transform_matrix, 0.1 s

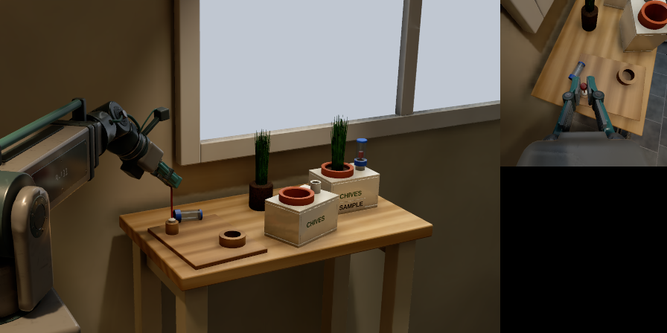R 523 459 133, 69 26 -68, 35 -94 0, 11. Camera -118 -1067 723, 45 83 -32, 88 -47 2
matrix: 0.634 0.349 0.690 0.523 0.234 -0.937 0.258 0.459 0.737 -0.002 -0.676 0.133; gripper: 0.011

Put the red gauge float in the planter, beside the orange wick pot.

matrix: 0.636 0.341 0.692 0.529 0.229 -0.940 0.252 0.457 0.737 -0.002 -0.676 0.165; gripper: 0.008
